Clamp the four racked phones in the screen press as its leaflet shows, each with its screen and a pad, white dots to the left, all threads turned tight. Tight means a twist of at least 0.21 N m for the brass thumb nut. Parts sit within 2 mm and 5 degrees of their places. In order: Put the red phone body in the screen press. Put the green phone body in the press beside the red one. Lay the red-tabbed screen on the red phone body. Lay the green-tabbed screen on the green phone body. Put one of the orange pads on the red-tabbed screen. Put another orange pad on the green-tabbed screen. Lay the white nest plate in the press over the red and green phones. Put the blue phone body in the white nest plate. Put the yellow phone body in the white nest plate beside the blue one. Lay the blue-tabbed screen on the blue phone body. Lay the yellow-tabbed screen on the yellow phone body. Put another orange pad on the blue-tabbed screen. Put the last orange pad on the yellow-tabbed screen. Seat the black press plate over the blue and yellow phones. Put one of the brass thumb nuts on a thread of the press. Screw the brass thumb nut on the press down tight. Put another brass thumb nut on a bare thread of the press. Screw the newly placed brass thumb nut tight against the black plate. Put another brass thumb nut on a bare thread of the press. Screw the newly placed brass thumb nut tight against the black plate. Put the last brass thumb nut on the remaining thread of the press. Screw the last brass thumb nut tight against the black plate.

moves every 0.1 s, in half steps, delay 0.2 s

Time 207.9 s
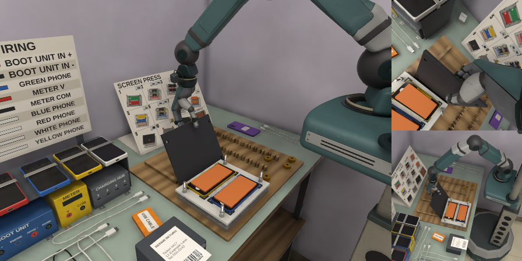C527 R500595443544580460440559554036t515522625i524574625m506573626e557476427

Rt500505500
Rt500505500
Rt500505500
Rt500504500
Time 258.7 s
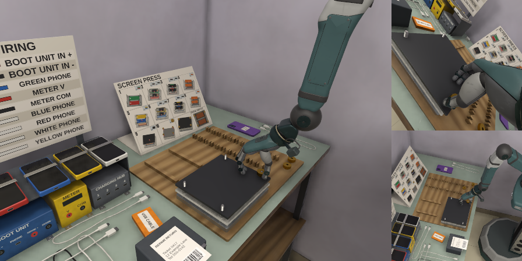C527 R548619414501600502411500545049t517510625i524575625m507574625e590480395

R504500534500508502500t495509499
R518502527500508500500t493504500
R527502518500506500500t491500500
R532502506500504500500t491496500
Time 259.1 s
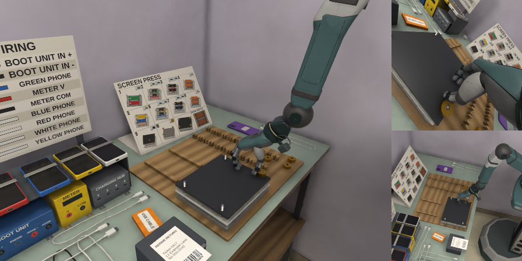C527 R545619419501600502412499548035t522524624i524575625m507574625e591481397

R528502500t492493501
Rt496490501
R506500498500500500500t499490501
Rt501493500
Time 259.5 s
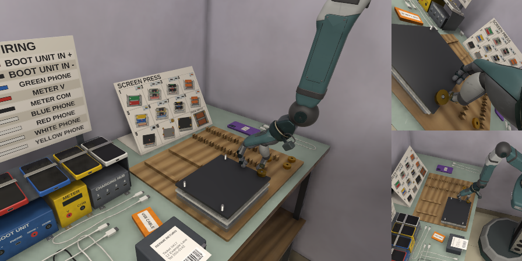C527 R550619422501600502414500552032t512527623i524575625m507574625e593480399

Rt502495500
Rt503497501
Rt503498501
R500500502t504499501
